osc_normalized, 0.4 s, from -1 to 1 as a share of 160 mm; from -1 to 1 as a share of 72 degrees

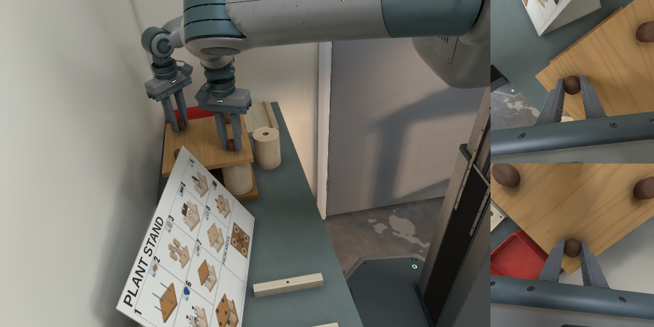R 718 -273 179, 1 0 -100, 65 76 0, 29. L 550 -146 178, 0 0 -100, 94 -34 0, 29. Base. Camera 434 669 768, 8 -77 -63, -99 -1 -12

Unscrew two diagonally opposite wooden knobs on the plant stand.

[0.001, 0.005, -0.004, 0.001, 0.001, -0.476, 0.32, 0.002, 0.003, 0.002, -0.001, 0.000, -0.483, 0.32, 0.000, 0.000, 0.000]
